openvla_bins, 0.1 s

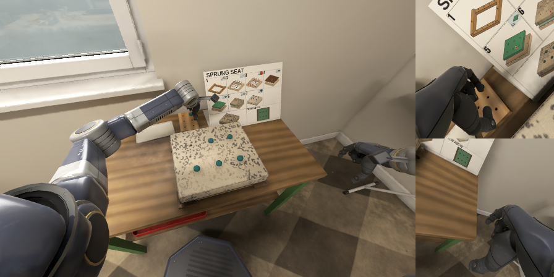R 465 92 504, 0 64 77, 13 -76 64, 54, tips 15 0 124, 15 94 125, 6 44 75, -10 41 66, -21 39 59. L -55 -119 755, 0 61 79, -4 79 -61, 18, tips 17 -24 106, 17 -70 107, 7 -43 74, -10 -41 65, -21 -40 59. Base. Head 11 50. Camera 611, 0 -64 -77

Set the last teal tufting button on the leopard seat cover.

128 128 128 128 128 128 144 128 128 128 128 128 128 128 128 128 128 128 128 128 128 128 124 123 138 128 127 127 48 128 128 128 128 128 128 128 128 128 128 128 128 128 128 128 128 128 128 128 128
